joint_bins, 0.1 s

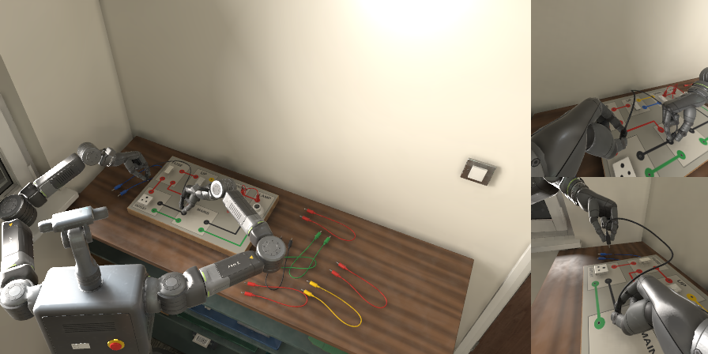R joints 93 69 -77 103 117 -55 10, 499 -215 907, -25 52 -82, 89 46 1, 0, tips 15 37 124, 16 59 125, 7 45 63, -11 43 56, -22 42 51. L joints 104 20 -77 72 107 -54 28, 595 -79 995, -31 -54 -78, -84 55 -5, 1, tips 12 -34 124, 16 -57 126, 7 -45 65, -10 -42 58, -21 -41 53. Torso joints 167. Base. Camera -694 -438 2364, 68 -5 -74, -6 -100 2

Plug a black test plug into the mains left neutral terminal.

128 128 128 128 128 128 128 0 128 128 128 128 128 128 128 128 128 128 128 128 128 128 128 128 128 128 128 128 128 128 0 128 128 128 128 128 128 128 128 128 128 128 128 128 128 128 128 128 128 128
